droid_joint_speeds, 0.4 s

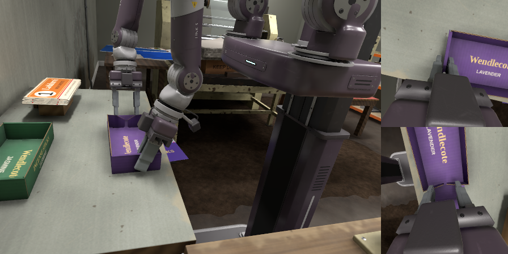R joints 2 59 8 102 -122 -24 29, 439 -123 55, -2 34 -94, 100 7 0, 52. L joints -18 40 49 95 28 -28 -7, 415 128 24, 41 10 -91, 6 -99 -8, 17. Torso joints 806. Base. Camera 472 639 357, -28 -87 -41, -96 26 11

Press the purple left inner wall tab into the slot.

[0.00, 0.00, 0.00, 0.00, 0.00, -0.01, 0.00, 0.44, 0.02, -0.07, 0.01, 0.04, -0.06, 0.01, 0.04, 0.82, 0.001, 0.000, 0.000, 0.000]
